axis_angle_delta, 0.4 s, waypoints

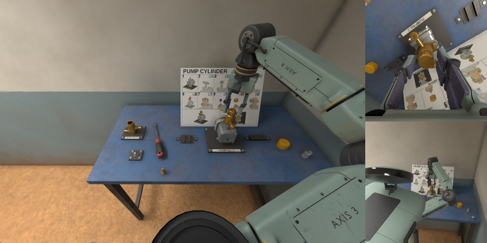R 704 -42 198, 0 0 -100, 29 96 0, 39. Base. Camera 235 24 532, 70 21 -69, 29 -96 0

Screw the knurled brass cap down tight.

position: 0.0 0.0 0.0; rotation: 0.00 0.00 1.00 2.9; gripper: 2.0
base: 0.0 0.0 0.0
